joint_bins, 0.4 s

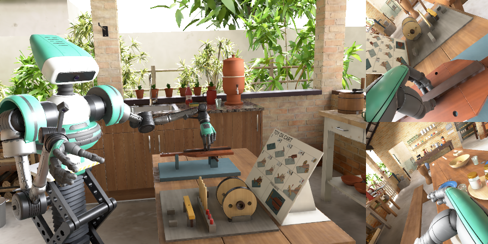R joints 16 7 9 137 -12 -75 86, 523 -326 351, 91 23 -34, 27 -96 8, 96, tips 15 -12 123, 21 106 124, 4 106 125, -13 107 122, -28 104 102. L joints -4 60 40 66 88 -97 -85, 332 633 126, 5 2 -100, -66 75 -1, 15, tips 15 -31 124, 24 -60 126, 7 -61 125, -11 -43 56, -22 -42 51. Torso joints 286. Base. Camera 1150 -837 603, -54 82 -19, 84 54 -4

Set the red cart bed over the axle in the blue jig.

128 128 128 128 128 128 128 255 128 128 128 128 128 128 128 128 128 128 128 128 128 128 128 129 128 126 126 128 129 127 57 126 146 134 130 117 131 128 120 131 128 128 128 128 128 128 128 128 128 128
